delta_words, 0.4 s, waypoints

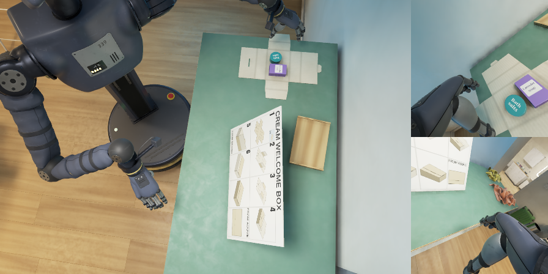R -226 999 121, 0 100 0, 49 0 -87, 96, tips 15 -12 123, 21 106 124, 4 106 125, -13 107 122, -28 104 102. L 275 1041 742, 0 100 0, -99 0 12, 96, tips 15 10 123, 21 -103 125, 4 -104 126, -13 -104 122, -27 -102 103. Base. Camera 1121, -5 96 29, 100 5 0

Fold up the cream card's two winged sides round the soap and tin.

R right 3 away 1 tipaway 0 L right 1 near 5 cw 1t500500500m500500500r500500500l500499499 B499500506
